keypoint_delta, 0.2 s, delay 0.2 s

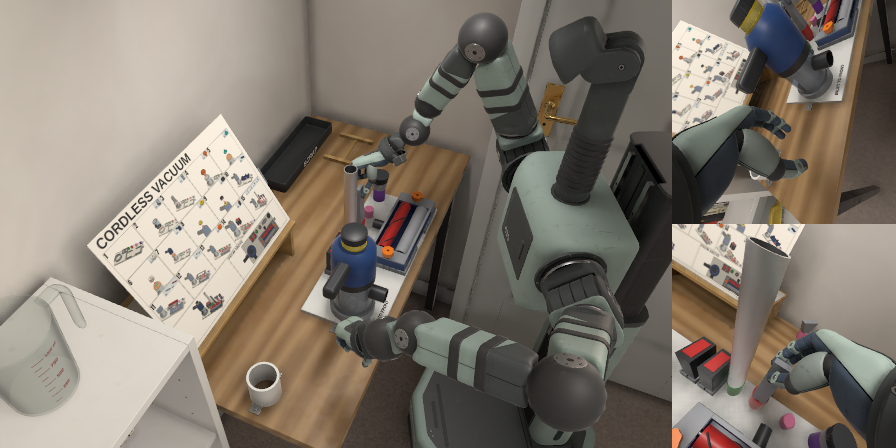R 50 934 1026, -18 91 -38, -92 -2 38, 6, tips 12 28 105, 19 47 105, 4 47 105, -8 36 47. L 36 950 595, 1 100 -1, 52 -1 -86, 42, tips 12 -12 104, 19 -66 105, 5 -66 105, -9 -34 56. Base. Camera 1092, 0 71 70, 100 0 0

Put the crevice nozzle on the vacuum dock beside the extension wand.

R500528501497499501508500497t502520493i499492497m500491495r500500500 L499500501498500503502500496t500500500i500499500m500501500r500500499 B500500500
